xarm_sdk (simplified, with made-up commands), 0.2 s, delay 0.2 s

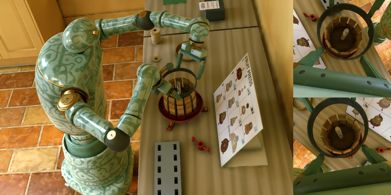R 504 -126 206, 28 34 -90, 78 -63 0, 110. L 595 -13 214, -28 -34 -90, -78 63 1, 110. Base. Camera 660 -1294 1489, -14 66 -74, 99 6 -13
right.set_servo_cartesian([503.6, -126.1, 206.4, 179.9, -26.0, 51.1])
right.set_gripper_position(850)
left.set_servo_cartesian([595.5, -12.8, 214.2, 179.4, -26.2, -128.6])
left.set_gripper_position(850)
base.move(0.0, 0.0, 0.0)

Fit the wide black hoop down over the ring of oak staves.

right.set_servo_cartesian([508.5, -123.5, 185.9, 179.8, -27.4, 50.7])
right.set_gripper_position(849)
left.set_servo_cartesian([590.8, -22.2, 191.5, 179.9, -27.7, -129.2])
base.move(0.2, 0.0, 0.0)
